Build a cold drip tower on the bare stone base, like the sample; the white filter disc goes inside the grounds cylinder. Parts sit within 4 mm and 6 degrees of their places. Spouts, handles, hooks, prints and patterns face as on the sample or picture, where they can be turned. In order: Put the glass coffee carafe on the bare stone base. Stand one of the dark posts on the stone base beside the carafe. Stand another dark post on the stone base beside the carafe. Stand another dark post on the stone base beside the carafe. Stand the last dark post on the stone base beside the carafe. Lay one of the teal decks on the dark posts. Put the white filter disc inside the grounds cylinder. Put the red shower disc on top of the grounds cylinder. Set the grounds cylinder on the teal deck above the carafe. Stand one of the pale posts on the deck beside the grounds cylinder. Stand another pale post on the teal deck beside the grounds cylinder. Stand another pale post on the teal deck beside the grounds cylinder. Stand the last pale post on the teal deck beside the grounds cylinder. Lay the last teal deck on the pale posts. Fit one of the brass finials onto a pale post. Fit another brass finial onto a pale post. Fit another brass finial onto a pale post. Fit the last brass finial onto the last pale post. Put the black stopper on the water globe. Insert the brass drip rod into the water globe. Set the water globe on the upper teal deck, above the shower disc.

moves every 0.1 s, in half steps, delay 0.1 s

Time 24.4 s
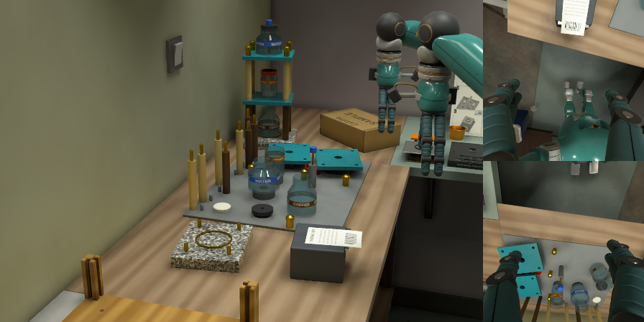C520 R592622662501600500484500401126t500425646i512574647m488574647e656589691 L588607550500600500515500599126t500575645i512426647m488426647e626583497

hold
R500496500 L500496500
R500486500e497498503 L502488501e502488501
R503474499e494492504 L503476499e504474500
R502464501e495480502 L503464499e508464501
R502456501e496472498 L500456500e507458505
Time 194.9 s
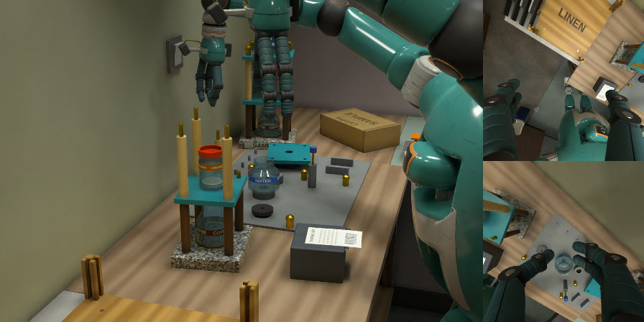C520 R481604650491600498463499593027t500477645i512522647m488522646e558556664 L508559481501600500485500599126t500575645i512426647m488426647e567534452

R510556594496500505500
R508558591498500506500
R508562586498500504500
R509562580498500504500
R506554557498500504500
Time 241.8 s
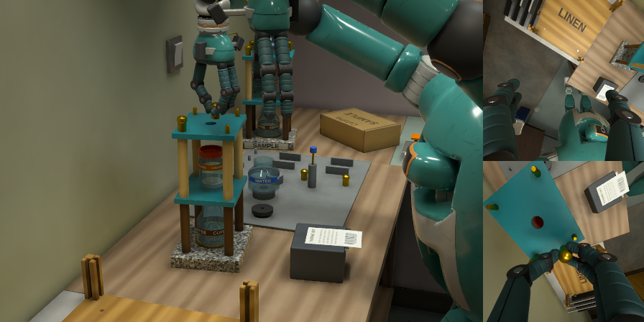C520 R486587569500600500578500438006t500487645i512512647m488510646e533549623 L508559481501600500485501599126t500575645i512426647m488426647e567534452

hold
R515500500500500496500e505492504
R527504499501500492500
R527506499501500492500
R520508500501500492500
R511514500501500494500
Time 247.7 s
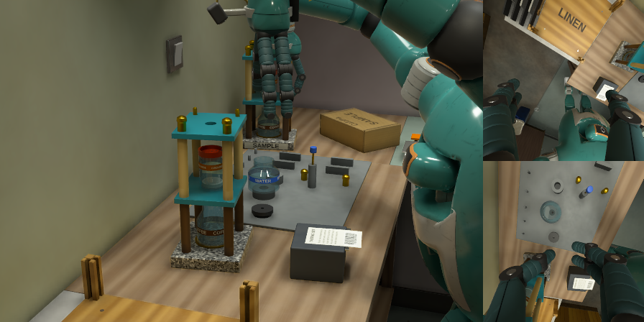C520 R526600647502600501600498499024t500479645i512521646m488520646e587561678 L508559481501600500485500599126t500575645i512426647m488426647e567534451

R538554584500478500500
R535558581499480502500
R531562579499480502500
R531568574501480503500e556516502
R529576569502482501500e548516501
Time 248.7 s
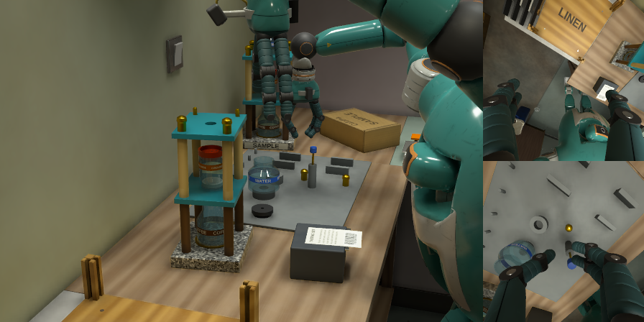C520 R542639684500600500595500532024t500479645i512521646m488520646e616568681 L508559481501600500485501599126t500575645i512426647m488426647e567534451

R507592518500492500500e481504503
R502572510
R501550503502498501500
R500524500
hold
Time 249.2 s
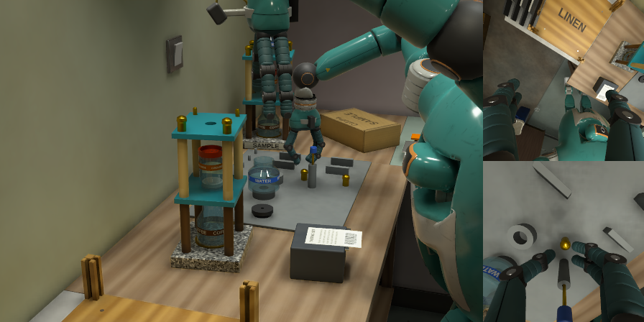C520 R544657688500600500593500537024t500479645i512521646m488520646e612568681 L508559481501600500485501599126t500575645i512426647m488426647e567534451

hold
hold
R499510502
R499522502
R500534500
R500538500
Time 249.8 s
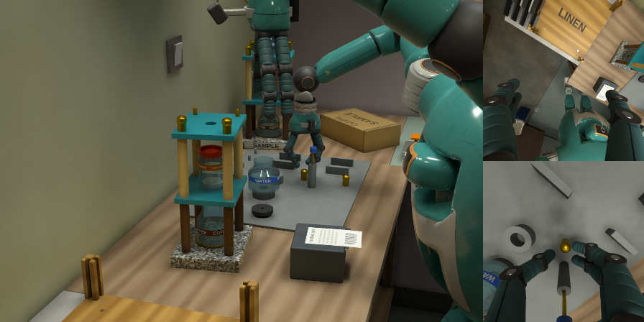C520 R544660688500600500593500537024t500479645i512521646m488520646e610568681 L508559481501600500485501599126t500575645i512426647m488426647e567534451

R502532501
R500522500
Re487492499
R500504500
hold
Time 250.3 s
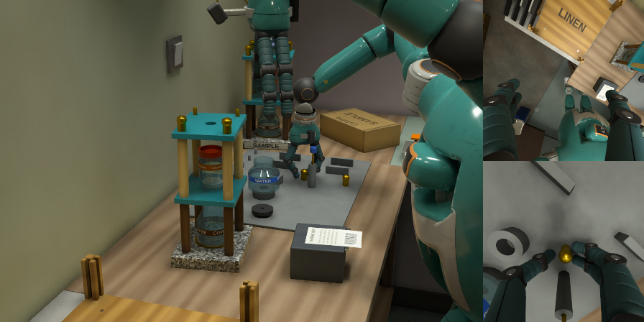C520 R544667688500600500593500537024t500479645i512521646m488520646e606567681 L508559481501600500485501599126t500575645i512426647m488426647e567534451

R500500500
Rt500503500i500496500m500497500
Rt500504500
R500500500498498499500t500504500i500496500m500497500
Rt500504500i500496500m500497500
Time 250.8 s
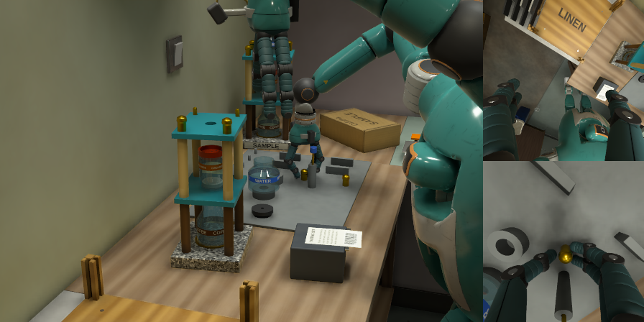C520 R544667688500600500593500537020t500481645i512518646m488518646e605566681 L508559481501600500485501599126t500575645i512426647m488426647e567534451

R500500500500500500500t500504500i500496500m500497500
Rt500504500i500496500m500497500
Rt500504500i500495500m500497500
Rt500499500i500500501m500497501
Ri500501500m500496501
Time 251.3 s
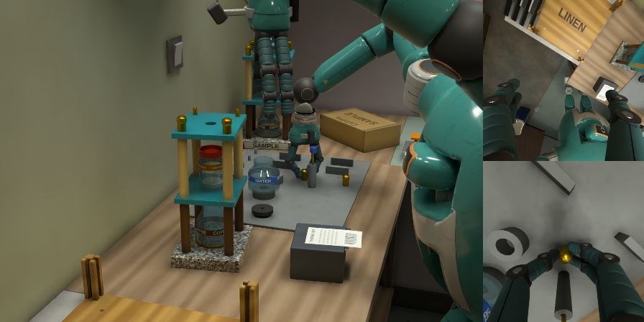C520 R544667688500600500593500537011t500486646i512513647m488514646e605566681 L508559481501600500485501599126t500575645i512426647m488426647e567534452

Rm500496500
Rm500494500
R500498500i500499500m500499500
R494480499t500505499i500496499m500497499
R486460496t500508497i500494498m500496497
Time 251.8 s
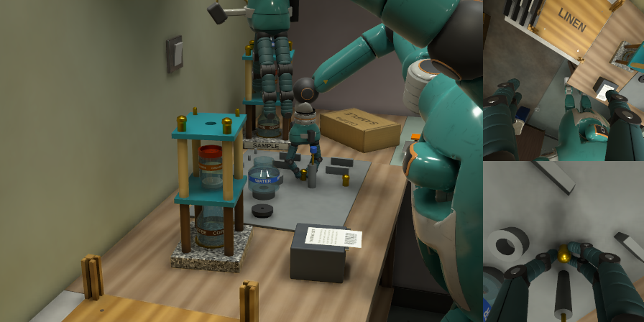C520 R544667688500600500593500537012t500484646i512514647m488511647e605566681 L508559481501600500485501599126t500575645i512426647m488426647e567534452

R470440489
R454426480t500507497i500494498m500494497
R444418469t500507497i500493497m500493497
R441416461t500509497i500492497m500492497e471502501
R442418453t500510496i500492497m500491497e465502500
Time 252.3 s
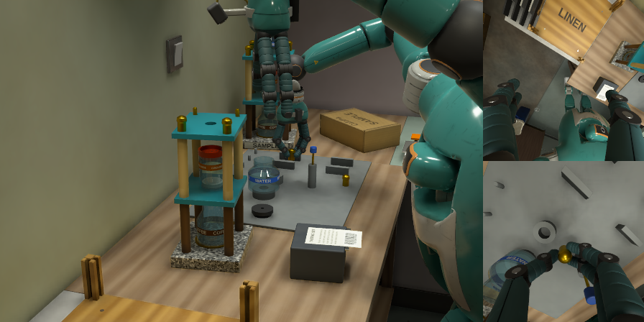C520 R533649683500600500593500537008t500486645i512512646m488510646e604565681 L508559481501600500485501599126t500575645i512426647m488426647e567534452

R442420449t500511496i500491497e460496498
R444424443t500512495m500490496e448494495
R445424437i500490497
R446428433i500490496
R447430431
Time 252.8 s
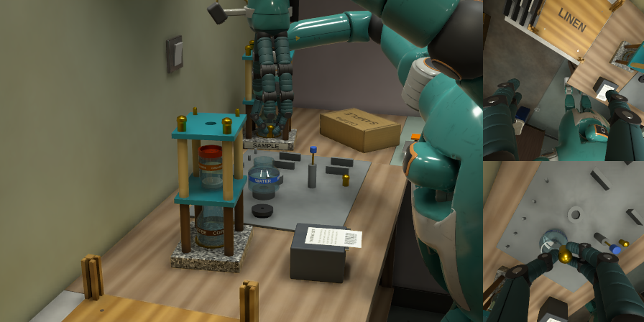C520 R519630669500600500593500537007t500487645i512512646m488510646e593564680 L508559481501600499485501599126t500575645i512426647m488426647e567534452

R448432429
R449434426
R450436424
R451438422
R452440420
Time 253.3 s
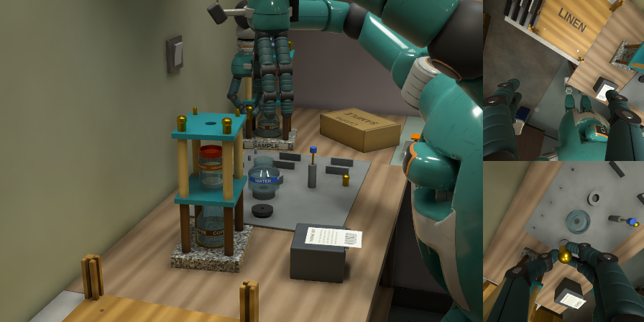C520 R503610648500600500593500537006t500487645i512511646m488510646e575560675 L508559481501600499485501599126t500575645i512426647m488426647e567534452

R453440418
R452442416e433466443
R452446414e434466436
R452448414
R455452413
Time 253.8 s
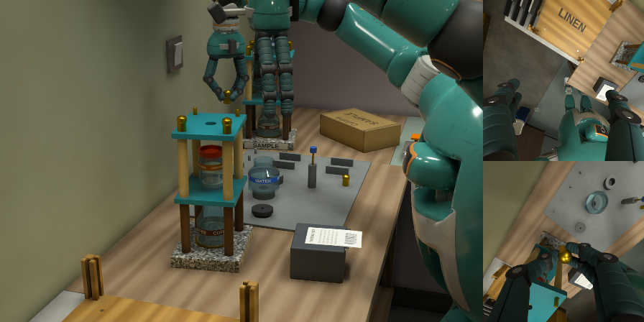C520 R491595628500600500593500537006t500487645i512511646m488510646e557553661 L508559481501600499485501599126t500575645i512426647m488426647e567534452

R455454413
R460466417
R471486437
R482500462
R491504485
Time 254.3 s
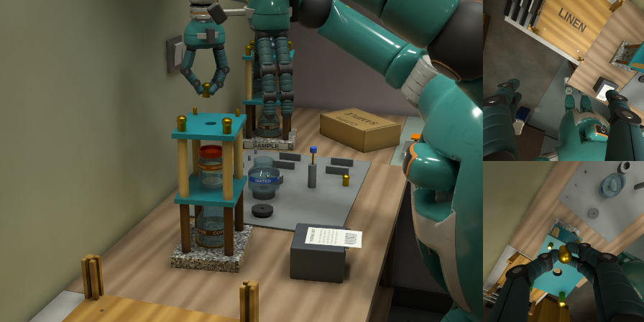C520 R480586605500600500593500537006t500487645i512511646m488510646e542548642 L508559481501600500485501599126t500575645i512426647m488426647e567534452

hold
hold
hold
R485504494505500498500
R472506488509500495500
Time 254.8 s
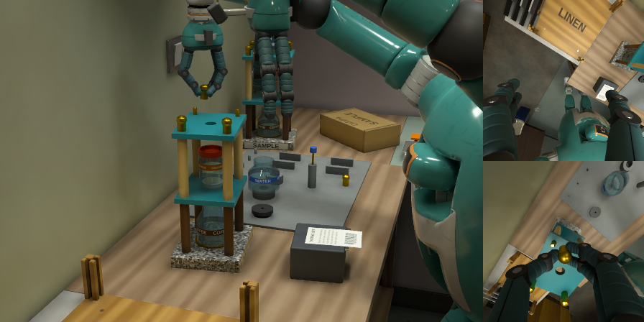C520 R479587604500600500593500537006t500487645i512511646m488510646e541548641 L508559481501600500485501599126t500575645i512426647m488426647e567534452

R473512486511500494500
R480514491509500495500
R491516496506500496500
R498518499t500508497i500494498m500493498
R502520501
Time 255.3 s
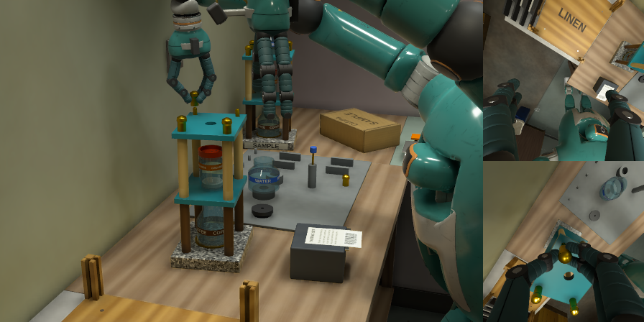C520 R474590602505600507593493537006t500487645i512511646m488510646e536549631 L508559481501600500485501599126t500575645i512426647m488426647e567534451

R500518500
R500510500m500493497
Rt500509496i500493497m500492496
Rt500511496i500491497m500491496
Rt500512495i500491496m500490496
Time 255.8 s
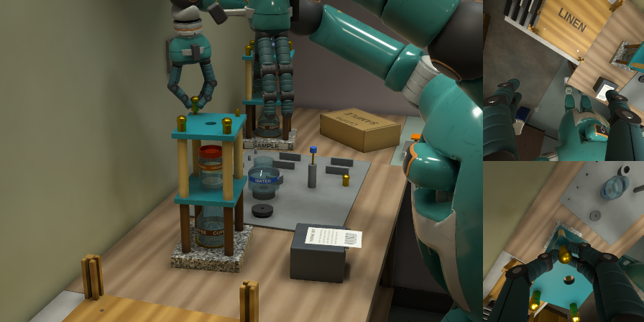C520 R474593602505600507593493537006t500487645i512511646m488510646e536550632 L508559481501600500485500599126t500575645i512426647m488426647e567534451

R499506502t500514493i500489495m500488495
R499512502t500521489i500483492m500483492
R500518500t500522489m500482492
R502522501t500521489m500482491
R501522503i500483492
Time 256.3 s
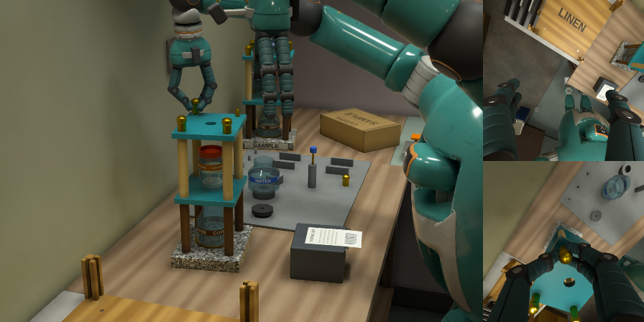C520 R474595602505600507593493537004t500488644i512511646m488509646e535551633 L508559481501600500485501599126t500575645i512426647m488426647e567534451

R499516502
R500512500
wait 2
R500508500
R500504500
R500502500
Rt500516493i500487495m500487495
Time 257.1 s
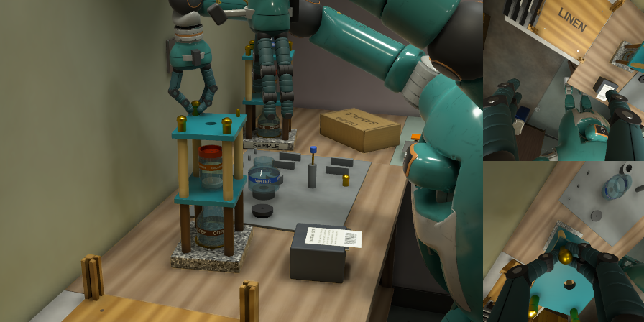C520 R474596602505600507593493537004t500488644i512511645m488509646e536552633 L508559481501600500485501599126t500575645i512426647m488426647e567534451

Rt500505498i500495499m500495499
Rt500499500i500501500m500501500
R500502500
R500500500t500501499i500499499m500499499
R500496500t500500499i500501500m500500499
R501494498t500495500i500506500m500507500
R501494498t500492501i500508500m500510500
Rt500492501i500509500m500511500
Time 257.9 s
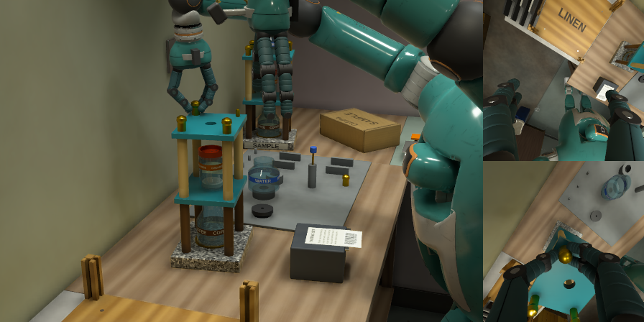C520 R474595602505600507593493537011t500485644i512514646m488512646e536551633 L508559481501600500485501599126t500575645i512426647m488426647e567534451

Rt500497501i500505500m500506500
Ri500501501m500501501
R499502502
hold
Rm500499500
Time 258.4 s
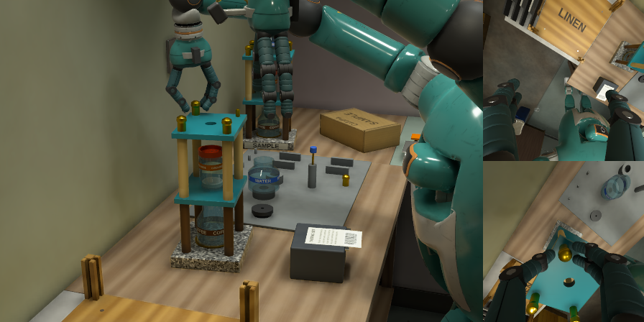C520 R474594602505600507593493537025t500479645i512521647m488521647e536551633 L508559481501600500485501599126t500575645i512426647m488426647e567534451

hold
hold
R499480502
R501458503
R507444503
R517448512e513474499
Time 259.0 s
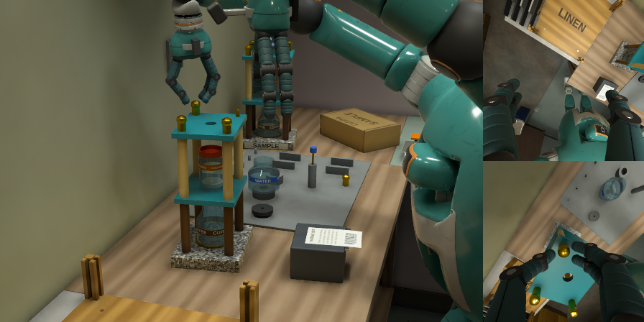C520 R474589602505600507593493537024t500479645i512520647m488520647e536550632 L508559481501600500485501599126t500575645i512426647m488426647e567534451

R536466529e527480533
R554490545499500502500e543488571
R571516557497500501500
R580532563
R581542564498500499500
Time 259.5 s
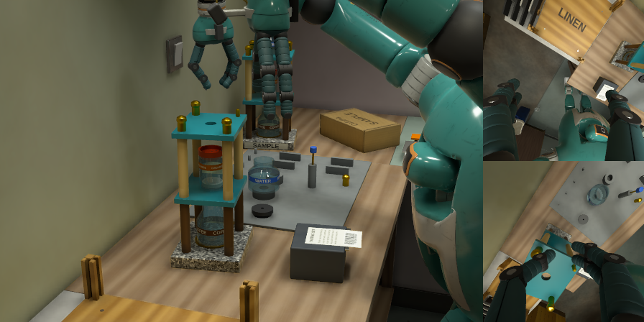C520 R488585613503600506593494537024t500479645i512520647m488520647e545546644 L508559481501600500485500599126t500575645i512426647m488426647e567534452

R578548560498500499500
R577552559
R577554559497500501500
R575556559
R575558559
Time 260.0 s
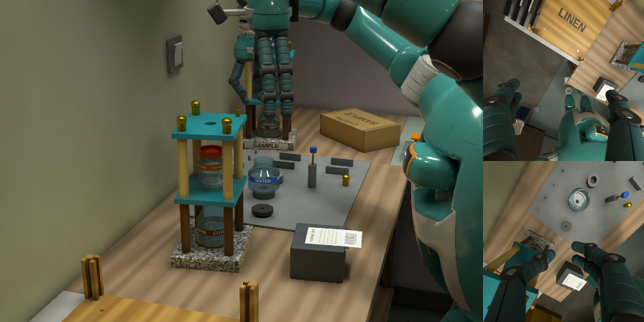C520 R509598629502600505593496537024t500479645i512520647m488520647e565554667 L508559481501600500485500599126t500575645i512426647m488426647e567534451

R573560558498500499500
R573560558
R571562557498498499500
R572562555498498499500e595536526
R572562555497500501500
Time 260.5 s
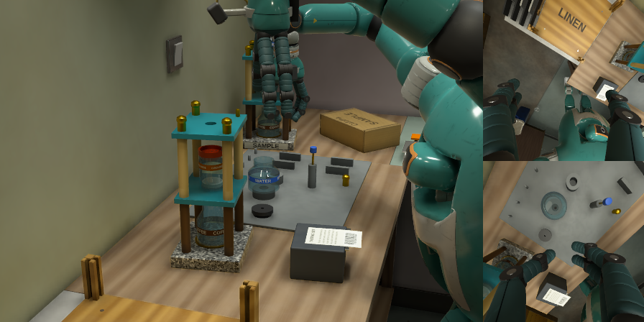C520 R529614644502600503593497538024t500479645i512520647m488520647e590563679 L508559481501600500485500599126t500575645i512426647m488426647e567534451

R570564554
R569566556
R570566554498500499500e596528496
R568566554e592530490
R565566552499500502500
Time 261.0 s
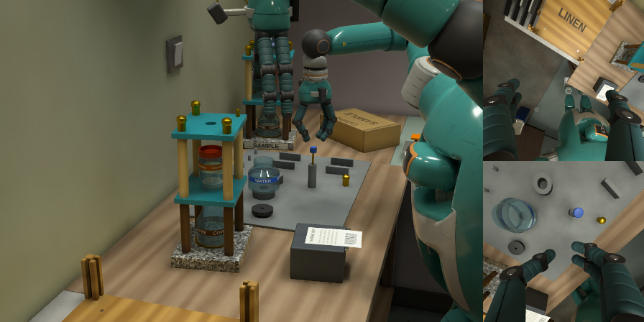C520 R547630658501600502593498537024t500479645i512520647m488520647e617571681 L508559481501600500485500599126t500575645i512426647m488426647e567534451

R557560544e570500478
R548548536500500500500e552468477
R542544534498500499500e528432475
R543548536e508410471
R549556539499500502500e499418473
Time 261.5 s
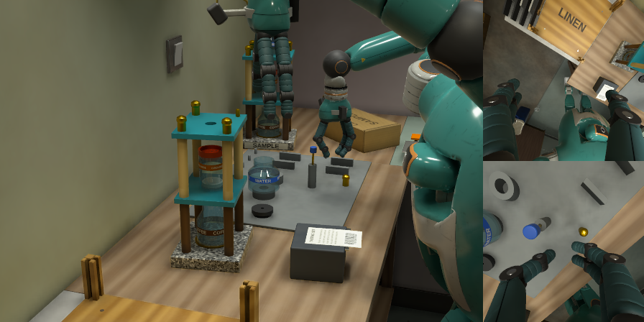C520 R562645669501600501593499538024t500479645i512520647m488520647e633567675 L508559481501600500485501599126t500575645i512426647m488426647e567534451

R544556534e490446483
R531546524e483468493
R518532514e483482499
Re491492500
hold
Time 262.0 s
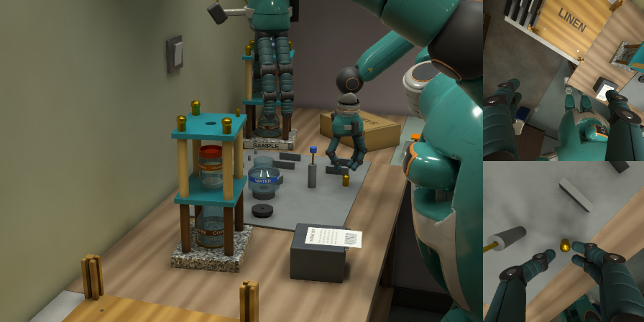C520 R571658677500600500593500538024t500479645i512520647m488520647e630553671 L508559481501600500485501599126t500575645i512426647m488426647e567534452

hold
hold
R500500500
hold
R501500498
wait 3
R500510500
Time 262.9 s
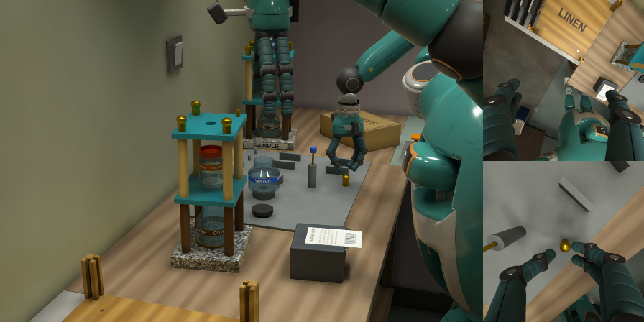C520 R572658676500600500593500538024t500479645i512520647m488520647e630553671 L508559481501600500485501599126t500575645i512426647m488426647e567534452

R500522500e478494506
R500532500e464492508
R500538500e463498510
R500532500
R500522500
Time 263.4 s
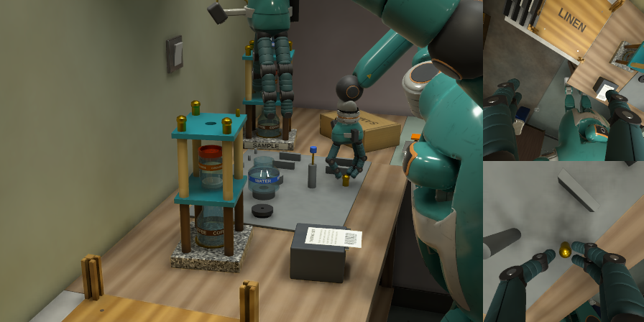C520 R572664676500600500593500538024t500479645i512520647m488520647e623552673 L508559481501600500485501599126t500575645i512426647m488426647e567534452

R500510500
R501504498
hold
hold
Rt500504500i500495500m500495500
